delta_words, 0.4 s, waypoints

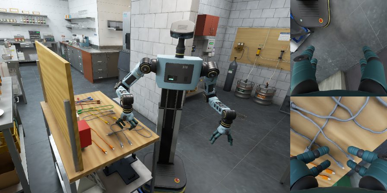R -90 624 899, 0 100 1, 96 1 -28, 36, tips 19 -27 111, 19 26 111, -19 27 111, -19 -27 111. L 582 705 911, 0 100 0, 100 0 -6, 112, tips 19 66 131, 19 -66 131, -19 -66 131, -19 66 131. Base. Camera 1540, 2 39 92, 100 -5 0

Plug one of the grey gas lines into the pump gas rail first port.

R right 11 up 2 near 41 ccw 35 open 1t500500500i500500500m500501500r500499500 L right 0 tipaway 0t500500500r500500500 B500500500
